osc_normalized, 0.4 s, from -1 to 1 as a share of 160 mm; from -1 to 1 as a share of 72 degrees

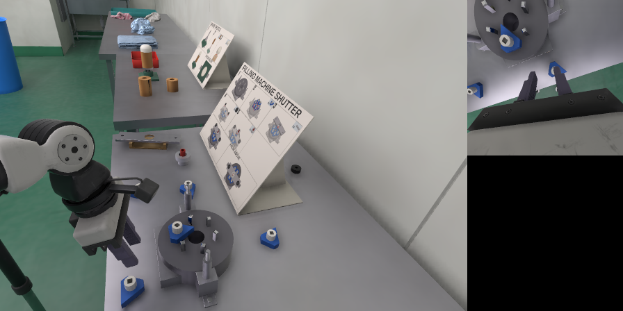R 594 -67 92, 27 3 -96, 12 -99 0, 34. Base. Camera 720 -371 503, 10 82 -56, 99 -6 8

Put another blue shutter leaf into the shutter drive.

[-0.107, -0.142, -0.097, -0.002, -0.009, 0.094, 0.37, 0.000, 0.000, 0.000]
